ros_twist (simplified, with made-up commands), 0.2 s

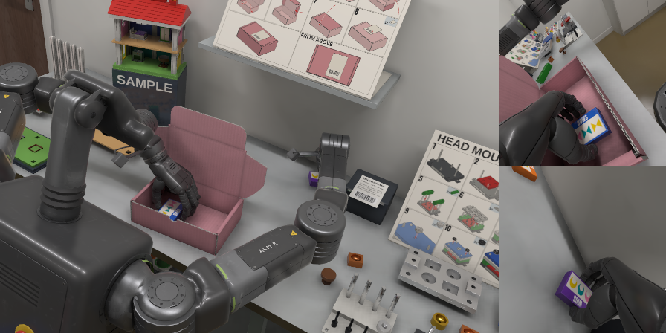R 816 -240 24, 20 -17 -97, 86 50 10, 46, tips 15 17 124, 21 78 125, 4 78 125, -12 73 122, -27 75 109. L 439 20 22, 0 0 -100, -12 99 0, 58, tips 15 -10 125, 21 -83 125, 4 -84 126, -13 -83 122, -28 -85 109. Base. Camera -273 -490 793, 75 33 -58, 49 -86 13

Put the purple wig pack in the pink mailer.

right_twist: {linear: {x: -0.122, y: 0.001, z: 0.168}, angular: {x: 0.03, y: -0.02, z: -0.15}}
right_gripper: {position: 0.031}
right_thumb: {thumb_x: 0.000, thumb_y: 0.000, thumb_z: 0.000}
right_index: {index_x: 0.000, index_y: -0.009, index_z: 0.000}
right_middle: {middle_x: 0.000, middle_y: -0.011, middle_z: 0.002}
right_ring: {ring_x: 0.000, ring_y: -0.008, ring_z: 0.000}
right_little: {little_x: 0.000, little_y: -0.007, little_z: 0.000}
left_twist: {linear: {x: 0.002, y: 0.003, z: 0.109}, angular: {x: 0.00, y: 0.00, z: 0.00}}
left_gripper: {position: 0.058}
left_thumb: {thumb_x: 0.000, thumb_y: 0.000, thumb_z: 0.000}
left_index: {index_x: 0.000, index_y: 0.000, index_z: 0.000}
left_middle: {middle_x: 0.000, middle_y: 0.000, middle_z: 0.000}
left_ring: {ring_x: 0.000, ring_y: 0.000, ring_z: 0.000}
left_little: {little_x: 0.000, little_y: 0.000, little_z: 0.000}
cmd_vel: {linear: {x: 0.000, y: 0.000}, angular: {z: 0.00}}
